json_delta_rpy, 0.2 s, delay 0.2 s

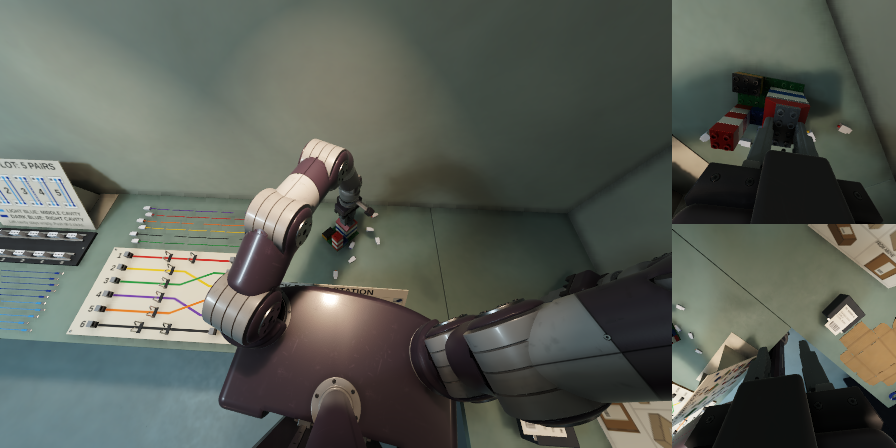R 194 -420 402, -1 -1 -100, -49 -87 1, 42. L 504 72 104, 0 0 -100, 82 -58 0, 31. Base. Head 12 60. Camera 7 12 927, 49 10 -87, 21 -98 0

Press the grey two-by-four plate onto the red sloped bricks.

{"right": {"position": {"x": -0.5, "y": 0.1, "z": 0.1}}, "left": {"position": {"x": -0.2, "y": 0.1, "z": 1.2}, "rotation": {"roll": 0.1, "pitch": 0.1, "yaw": 0.1}, "grip": 0.49}}
